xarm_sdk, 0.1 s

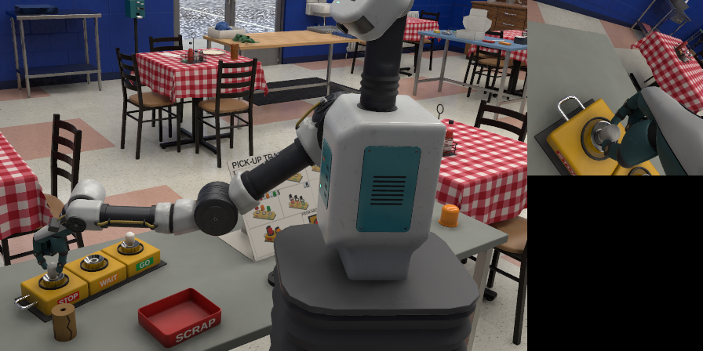R 667 -322 97, 0 0 -100, 93 -37 0, 14, tips 15 27 124, 15 67 125, 6 45 69, -10 41 62, -21 41 56. Base. Camera 265 963 854, -8 -93 -37, -100 7 4
arm.set_servo_cartesian([666.7, -321.6, 97.1, 179.8, -0.1, 68.3])
arm.set_gripper_position(120)
arm.move_thumb(15.0, 27.5, 124.0)
arm.move_index(15.3, 67.1, 124.9)
arm.move_middle(6.3, 44.9, 68.7)
arm.move_ring(-9.6, 41.3, 62.4)
arm.move_little(-21.0, 40.6, 56.0)
base.move(0.0, 0.0, 0.0)

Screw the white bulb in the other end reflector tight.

arm.set_servo_cartesian([666.7, -321.9, 97.0, 179.9, 0.0, 68.3])
arm.set_gripper_position(143)
arm.move_thumb(8.0, 26.5, 124.0)
arm.move_index(22.3, 68.1, 124.8)
arm.move_middle(6.3, 44.9, 68.8)
arm.move_ring(-9.6, 41.3, 62.6)
arm.move_little(-20.6, 40.6, 56.0)
base.move(-0.2, -0.1, 0.0)
